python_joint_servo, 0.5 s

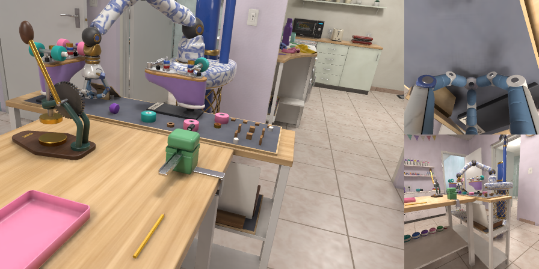R joints 31 56 9 78 -10 47 42, 564 -237 813, 0 0 -100, 49 -87 0, 20, tips 0 -19 132, 15 9 132, -16 9 132. Torso joints 541. Base. Camera 1678 587 1246, -88 -26 -39, -32 94 10
arm.servo_j([0.540, 0.974, 0.160, 1.368, -0.180, 0.815, 0.735])
arm.gripper.move(0.020)
arm.move_thumb(0.000, -0.019, 0.132)
arm.move_index(0.015, 0.009, 0.132)
arm.move_middle(-0.016, 0.009, 0.132)
torso.move(0.541)
base.move(0.000, 0.000, 0.000)

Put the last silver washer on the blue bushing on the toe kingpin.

arm.servo_j([0.408, 0.697, 0.139, 1.553, -0.107, 0.903, 0.968])
arm.gripper.move(0.006)
arm.move_thumb(0.000, -0.015, 0.130)
arm.move_index(0.010, 0.005, 0.129)
arm.move_middle(-0.010, 0.006, 0.129)
